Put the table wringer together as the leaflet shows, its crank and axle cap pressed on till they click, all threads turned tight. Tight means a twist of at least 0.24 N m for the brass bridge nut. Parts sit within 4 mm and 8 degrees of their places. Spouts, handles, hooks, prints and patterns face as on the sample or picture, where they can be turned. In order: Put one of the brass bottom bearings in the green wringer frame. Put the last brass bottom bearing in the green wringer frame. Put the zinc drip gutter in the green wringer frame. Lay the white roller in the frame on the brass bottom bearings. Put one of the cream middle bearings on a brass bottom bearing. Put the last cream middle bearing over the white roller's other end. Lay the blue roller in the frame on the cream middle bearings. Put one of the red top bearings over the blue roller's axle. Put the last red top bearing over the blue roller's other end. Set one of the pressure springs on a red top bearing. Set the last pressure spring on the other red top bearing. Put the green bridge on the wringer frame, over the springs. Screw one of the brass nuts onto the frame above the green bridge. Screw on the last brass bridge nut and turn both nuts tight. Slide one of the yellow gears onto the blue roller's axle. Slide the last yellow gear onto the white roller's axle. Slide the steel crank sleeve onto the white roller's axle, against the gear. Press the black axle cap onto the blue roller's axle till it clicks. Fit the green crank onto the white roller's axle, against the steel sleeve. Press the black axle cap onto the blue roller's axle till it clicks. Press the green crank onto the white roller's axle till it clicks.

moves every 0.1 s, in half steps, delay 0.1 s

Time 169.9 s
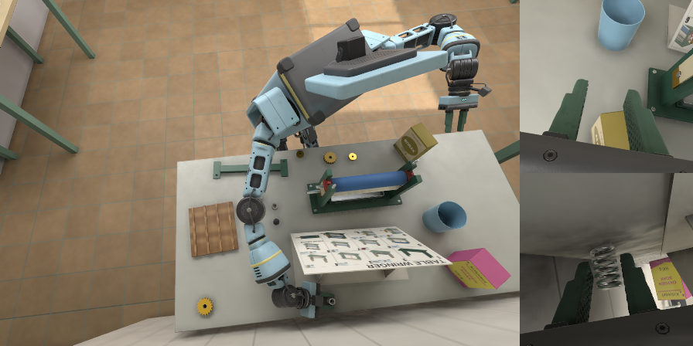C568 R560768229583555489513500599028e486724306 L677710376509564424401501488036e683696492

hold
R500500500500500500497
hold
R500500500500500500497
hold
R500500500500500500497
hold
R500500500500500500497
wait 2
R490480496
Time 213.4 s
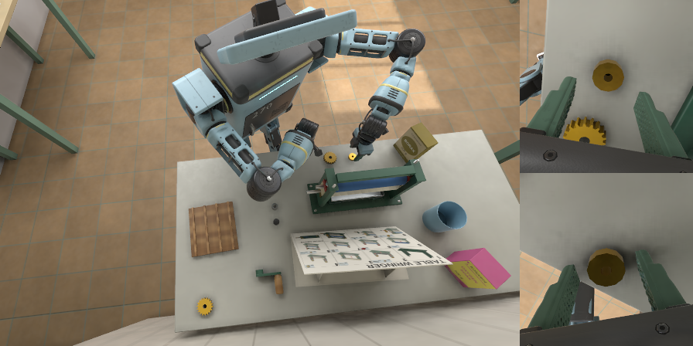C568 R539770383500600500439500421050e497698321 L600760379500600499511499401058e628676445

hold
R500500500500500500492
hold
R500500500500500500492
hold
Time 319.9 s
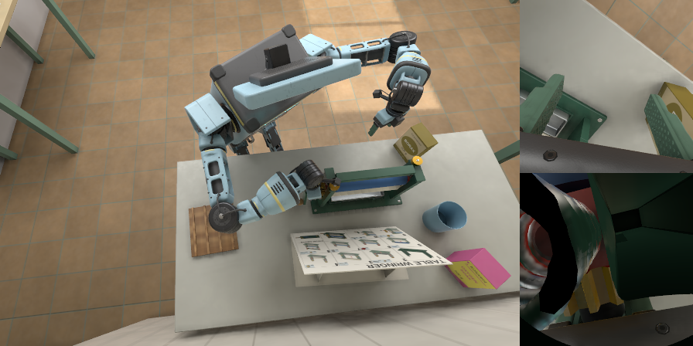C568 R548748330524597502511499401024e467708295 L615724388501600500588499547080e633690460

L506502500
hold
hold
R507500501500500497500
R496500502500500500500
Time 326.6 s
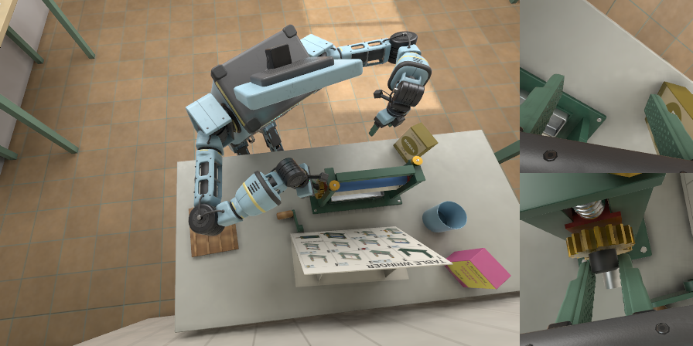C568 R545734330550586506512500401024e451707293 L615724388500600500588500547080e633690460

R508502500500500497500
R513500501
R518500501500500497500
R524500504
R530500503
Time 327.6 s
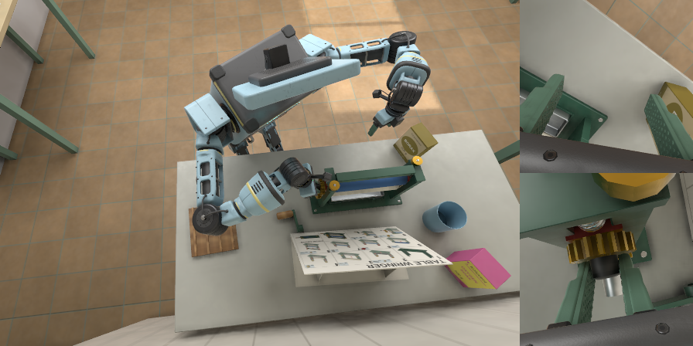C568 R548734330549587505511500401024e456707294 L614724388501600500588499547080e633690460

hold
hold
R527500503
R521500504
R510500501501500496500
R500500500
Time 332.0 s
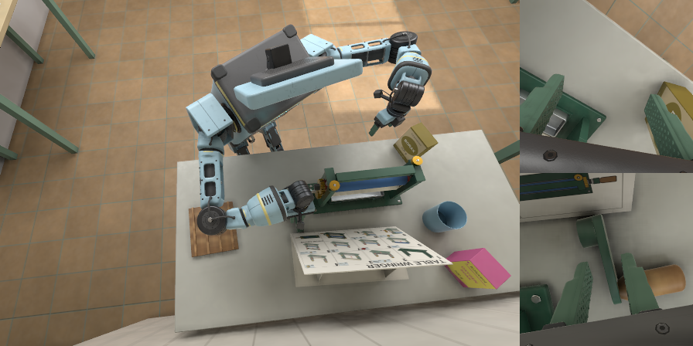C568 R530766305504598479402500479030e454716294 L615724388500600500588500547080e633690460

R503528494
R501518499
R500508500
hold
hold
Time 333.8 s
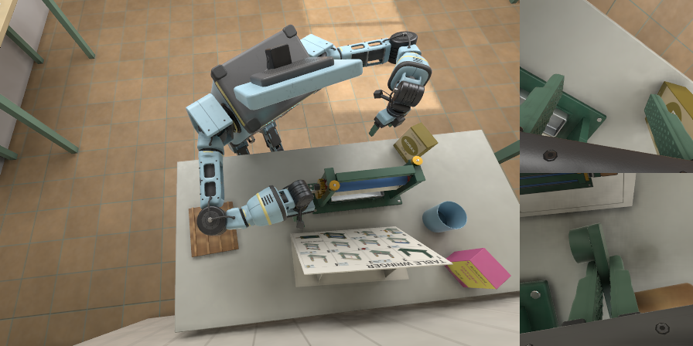C568 R530759309504598480402500480009e456712294 L615724388500600500588500547080e633690460

R484446581489508498500e531448499
R474464588484508499500e541424503
R471476586482510499500e550412508
R489484572484508499500e564416519
R514488552487506499500e573430528
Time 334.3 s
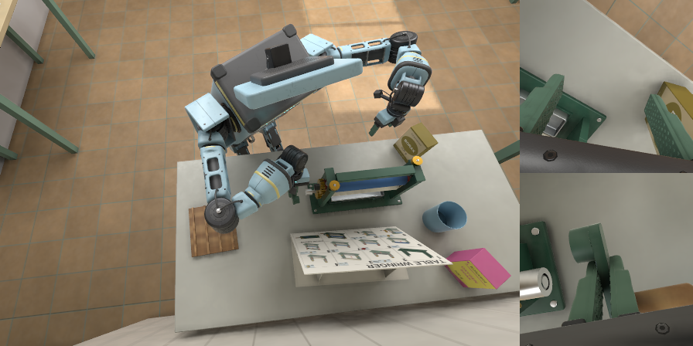C568 R526750331505594466401500487009e468693296 L615724388500600500588500547080e633690460

R526494528e556452525
R526502508499500501500e529476513
R521500498e516484509
R517500500500500500500e513492507
R509500503e507502501
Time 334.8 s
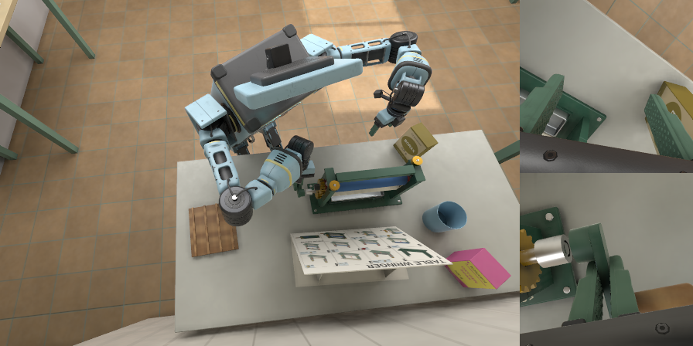C568 R532750334504593463401499489009e477686300 L615724388500600500588500547080e633690460

Re503504500
hold
hold
R500498500
R503498500
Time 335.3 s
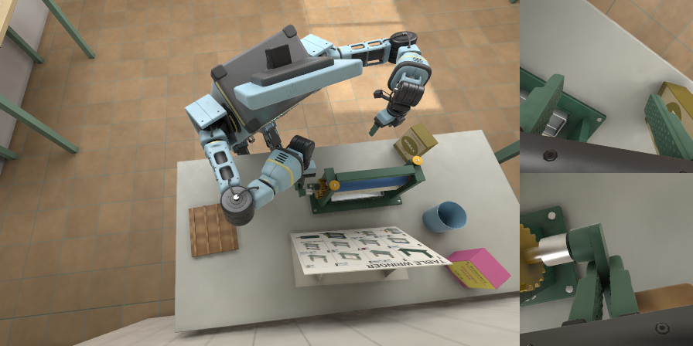C568 R532750334504593463401500489009e478686300 L615724388500600500588500547080e633690460

R506498500500502503500
R507498501
R509498503
R509498503
hold
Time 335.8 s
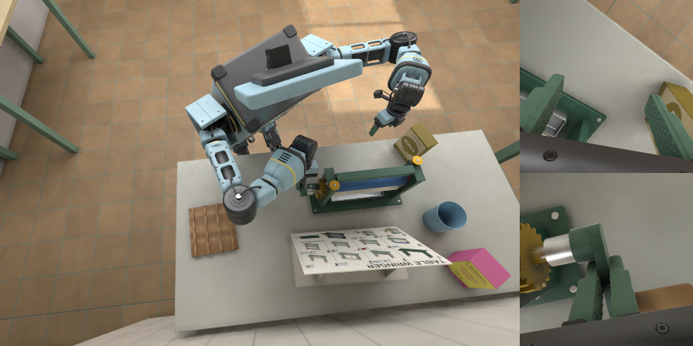C568 R534749335503593462401498490009e480686300 L615724388500600500588500547080e633690460

hold
hold
R513498501501496499500
R526498502500494497500
R526498502500492497500
R520498502500492497500
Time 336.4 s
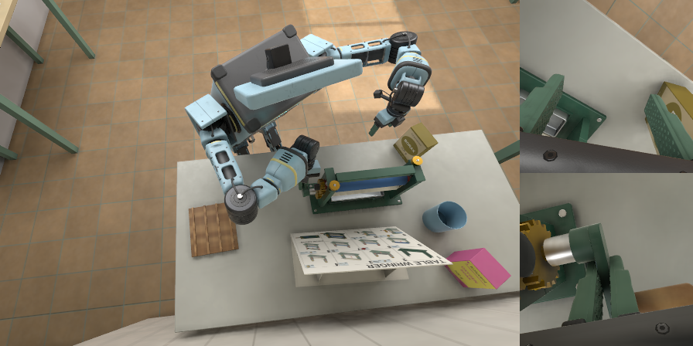C568 R537750335505593463401500487009e482687301 L615724388500600500588500547080e633690460

R519498504
R524498504
R528498505
R531498505
R534498505
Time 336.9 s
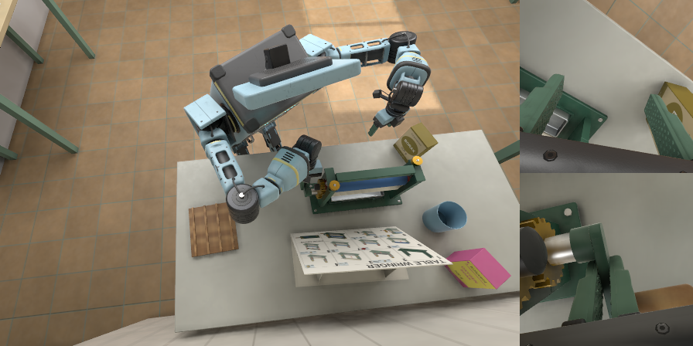C568 R538750335504593463401499487009e483687302 L614724388501600500588499547080e633690460

R537498505
hold
hold
R527498503501496496500
R517496502500500497500
R509496503501502499500
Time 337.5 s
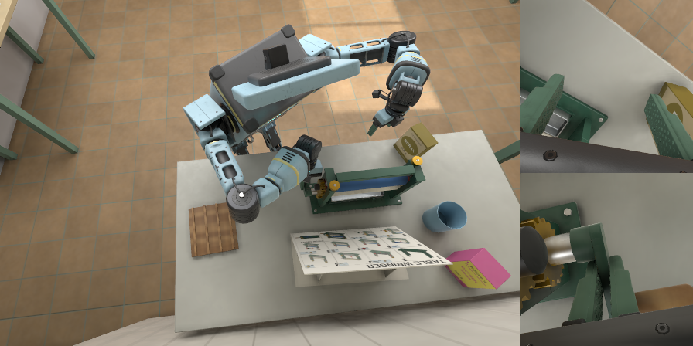C568 R538750335504593463401499487009e483687302 L614724388501600500588499547080e633690460

R499496501500504500500
R493496499
R489496498
hold
R494496500
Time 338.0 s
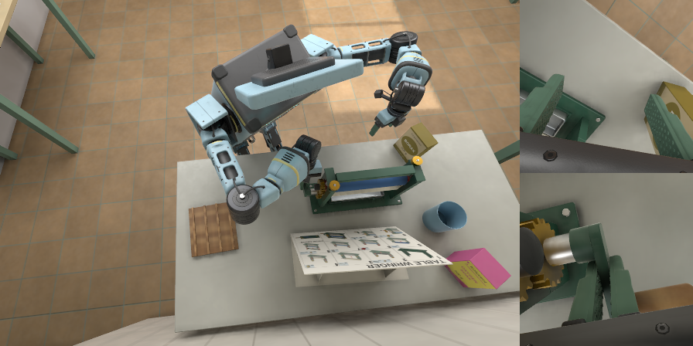C568 R537750335504593463401499488009e481687301 L616724388500600500588500547080e633690460

hold
hold
R501496501
R506496503499502504500
R507496501
R503498500500502503510
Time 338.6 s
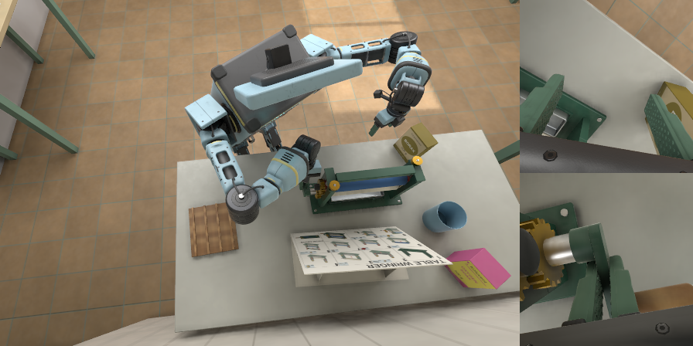C568 R537750335503593463401499489009e482687301 L615724388500600500588500547080e633690460

R500498500500502503508
hold
hold
R500502500
hold
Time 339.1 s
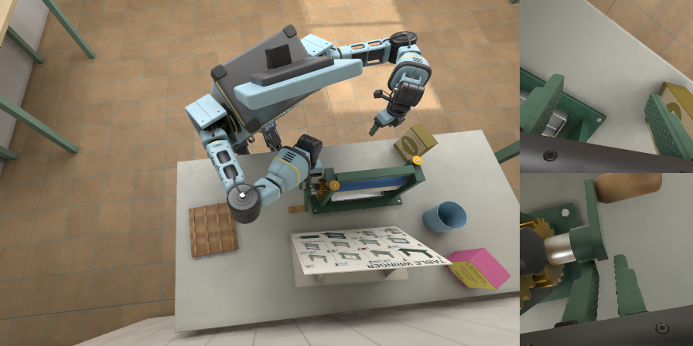C568 R538749335502593463401498489017e483687301 L615724388500600500588500547080e633690460

hold
hold
hold
hold
hold
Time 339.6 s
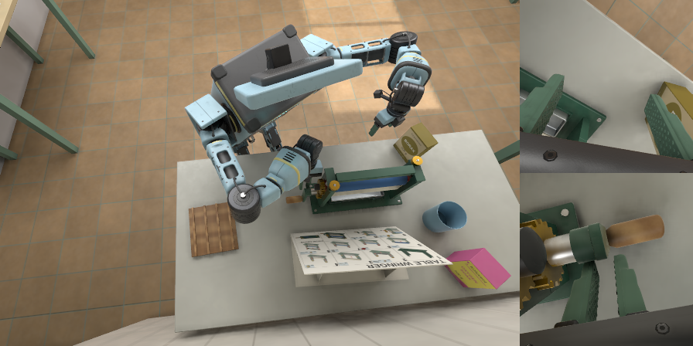C568 R538749335502593463401498489017e483687301 L615724388500600500588500547080e633690460

R499476510
R498450520e505464510
R492430526e498436517
R484426517503498500500e478424515
R464444483516498501500
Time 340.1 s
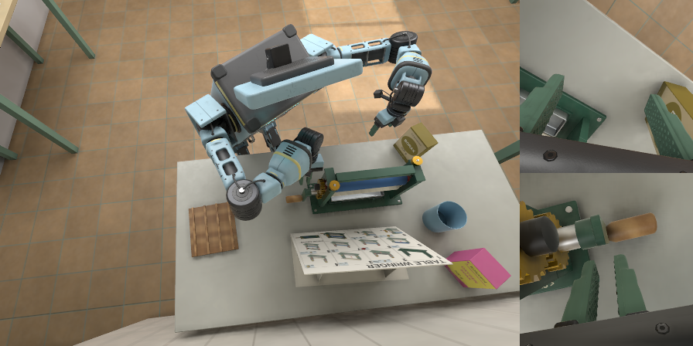C568 R537738339502593463401498489017e481675304 L615724388500600500588500547080e633690460

R446468444531498502500
R435484423538500503500
R438482420538502503540
R446480427531502505540
R453478433524500504540
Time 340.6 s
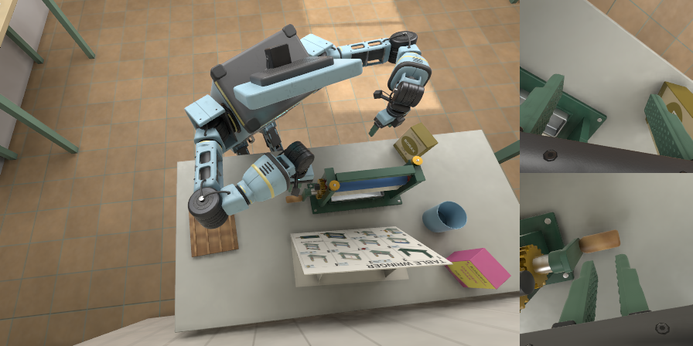C568 R522730323501600491401500489034e449683296 L615724388500600500588500547080e633690460

R463478449514500502539e446506502
R475484465e469496504
R488492483
hold
hold
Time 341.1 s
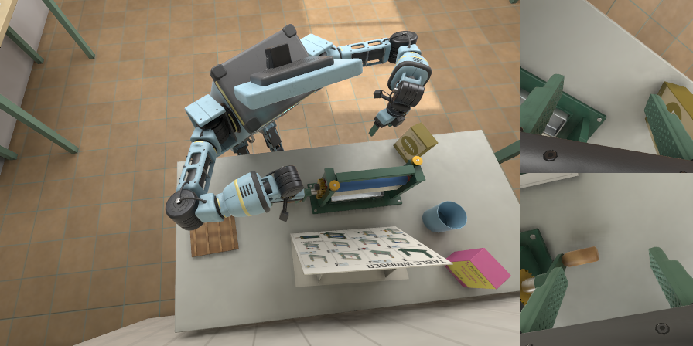C568 R515726313500600500401500489080e441684296 L615724388500600500588500547080e633690460

hold
hold
hold
hold
hold
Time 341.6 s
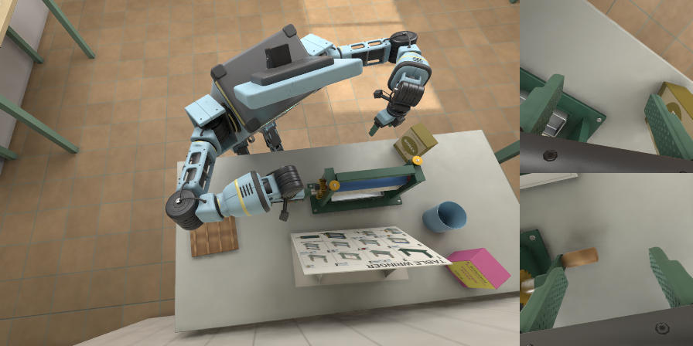C568 R515726313500600500401500489080e441684296 L615724388500600500588500547080e633690460

hold
hold
hold
hold
hold
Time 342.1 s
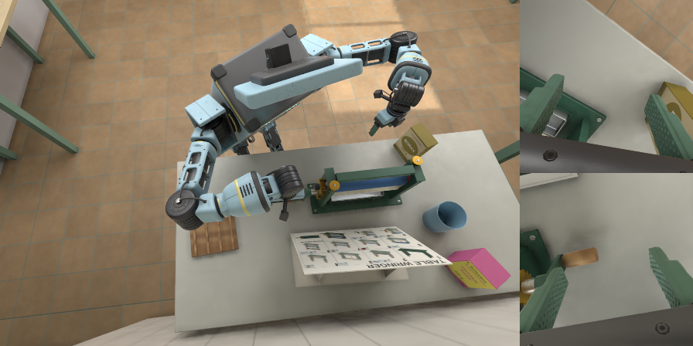C568 R515726313500600500401499489080e441684296 L615724388500600500588500547080e633690460

done
